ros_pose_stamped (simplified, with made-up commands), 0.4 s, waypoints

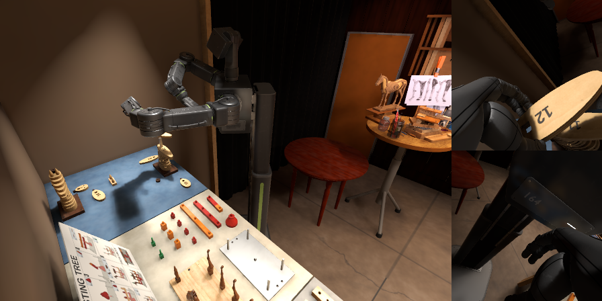R 258 -55 304, 0 0 -100, -93 36 0, 52, tips 13 7 105, 20 71 105, 6 71 106, -8 34 55, -18 33 50. L 469 10 251, -6 3 -100, 34 94 1, 37, tips 12 -14 105, 20 -64 105, 5 -62 105, -9 -36 47, -18 -35 43. Base. Camera 76 1129 789, 1 -86 -51, -100 0 -2
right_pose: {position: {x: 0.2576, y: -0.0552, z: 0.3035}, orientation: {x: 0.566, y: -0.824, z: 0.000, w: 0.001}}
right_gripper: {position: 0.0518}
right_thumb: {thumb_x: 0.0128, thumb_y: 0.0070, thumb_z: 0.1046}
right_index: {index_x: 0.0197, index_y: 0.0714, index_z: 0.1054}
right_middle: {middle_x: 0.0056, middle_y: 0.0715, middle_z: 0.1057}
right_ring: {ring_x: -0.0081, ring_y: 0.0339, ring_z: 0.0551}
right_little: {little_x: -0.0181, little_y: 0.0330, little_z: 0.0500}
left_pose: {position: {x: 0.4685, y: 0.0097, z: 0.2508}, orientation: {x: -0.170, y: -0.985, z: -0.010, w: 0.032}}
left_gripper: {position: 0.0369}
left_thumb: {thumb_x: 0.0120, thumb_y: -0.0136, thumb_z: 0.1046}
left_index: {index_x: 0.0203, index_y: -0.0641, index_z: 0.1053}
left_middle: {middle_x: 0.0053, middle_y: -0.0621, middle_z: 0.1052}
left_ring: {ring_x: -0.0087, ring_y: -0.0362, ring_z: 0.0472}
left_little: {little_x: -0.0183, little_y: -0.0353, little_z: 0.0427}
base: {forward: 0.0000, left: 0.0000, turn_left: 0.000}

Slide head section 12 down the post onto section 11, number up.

right_pose: {position: {x: 0.2576, y: -0.0561, z: 0.3033}, orientation: {x: 0.566, y: -0.824, z: 0.000, w: 0.001}}
right_thumb: {thumb_x: 0.0130, thumb_y: 0.0073, thumb_z: 0.1046}
right_index: {index_x: 0.0197, index_y: 0.0715, index_z: 0.1054}
right_ring: {ring_x: -0.0081, ring_y: 0.0339, ring_z: 0.0552}
right_little: {little_x: -0.0180, little_y: 0.0331, little_z: 0.0501}
left_pose: {position: {x: 0.4255, y: -0.0225, z: 0.2513}, orientation: {x: -0.425, y: -0.904, z: -0.016, w: 0.034}}
left_gripper: {position: 0.0219}
left_thumb: {thumb_x: 0.0143, thumb_y: -0.0307, thumb_z: 0.1015}
left_index: {index_x: 0.0189, index_y: -0.0537, index_z: 0.1035}
left_middle: {middle_x: 0.0049, middle_y: -0.0558, middle_z: 0.1039}
left_ring: {ring_x: -0.0088, ring_y: -0.0364, ring_z: 0.0472}
left_little: {little_x: -0.0178, little_y: -0.0348, little_z: 0.0430}
